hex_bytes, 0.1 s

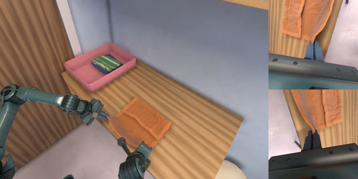R 45 634 239, 21 79 58, 57 -58 58, 3. L -135 635 412, 57 80 22, -57 57 -59, 3. Base. Camera 1475, 1 72 69, 100 -2 0

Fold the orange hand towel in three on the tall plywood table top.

80081A7F682480780BFFC8017E77F97DA7F97EBFFF800800800
